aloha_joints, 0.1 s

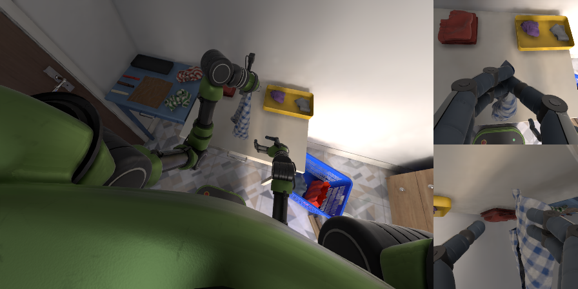R joints -8 -27 127 -14 -37 -99, 463 -113 914, 58 58 -57, -70 71 0, 51, tips 0 -35 146, 12 33 146, -12 33 146. L joints -16 21 134 37 -104 112, 546 30 1163, 63 -11 -76, -11 -99 6, 0, tips 0 4 144, 12 0 146, -12 -4 147. Torso joints 629. Base. Camera 80 17 1611, 38 12 -92, 31 -95 0
[-0.272, 0.367, 2.336, 0.652, -1.820, 1.955, 0.00, 0.000, 0.004, 0.144, 0.012, 0.000, 0.146, -0.012, -0.004, 0.147, -0.144, -0.467, 2.209, -0.242, -0.645, -1.732, 0.40, 0.000, -0.035, 0.146, 0.012, 0.033, 0.146, -0.012, 0.033, 0.146, 0.629, 0.000, 0.000, 0.000]

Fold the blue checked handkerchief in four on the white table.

[-0.271, 0.369, 2.331, 0.654, -1.819, 1.953, 0.00, 0.000, -0.024, 0.125, 0.012, 0.024, 0.131, -0.012, 0.021, 0.132, -0.144, -0.463, 2.206, -0.239, -0.648, -1.734, 0.40, 0.000, -0.035, 0.146, 0.012, 0.034, 0.146, -0.012, 0.033, 0.146, 0.629, -0.005, 0.000, -0.001]
